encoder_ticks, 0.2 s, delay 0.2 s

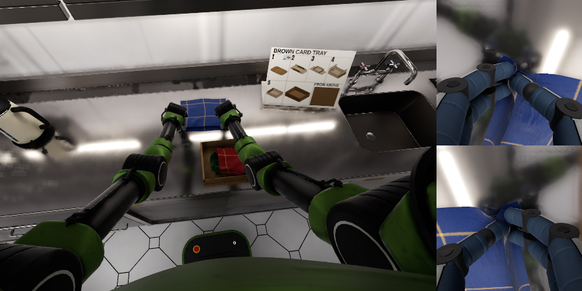R joints -11 30 49 -21 -42 -148, 688 -131 17, 1 0 -100, -98 17 -1, 0, tips 0 -9 145, 12 4 146, -12 4 146. L joints -13 36 37 -19 -37 -151, 706 93 17, -1 -1 -100, 100 8 -1, 0, tips 0 9 145, 12 -5 146, -12 -4 147. Torso joints 812. Base. Camera 98 -9 900, 48 -7 -88, -15 -99 0
1925,2384,2605,1815,1572,361,0,0,-9,145,12,4,146,-12,4,146,1896,2463,2471,1836,1630,334,0,0,9,145,12,-5,146,-12,-4,147,812,0,0,2048

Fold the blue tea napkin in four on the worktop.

1926,2370,2653,1827,1554,341,0,0,2,141,12,-4,143,-12,-4,143,1890,2417,2574,1823,1588,341,0,0,-2,141,12,3,143,-12,5,143,812,0,0,2048
